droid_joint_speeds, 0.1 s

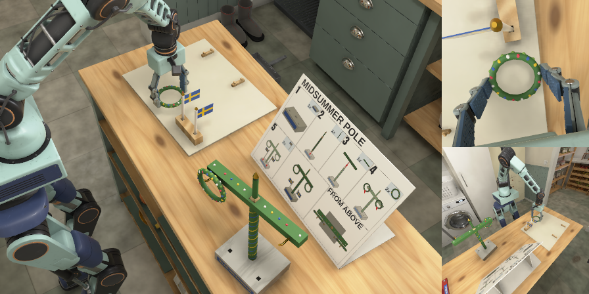R joints 20 44 40 111 -43 41 -54, 477 94 76, 0 0 -100, -98 -18 0, 89. Torso joints 401. Base. Camera 86 -904 1168, 31 53 -79, 87 -49 1

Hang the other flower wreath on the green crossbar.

[0.45, -0.59, 0.36, 0.50, 0.34, 0.04, -0.21, 0.40, 0.000, 0.000, 0.000, 0.00]
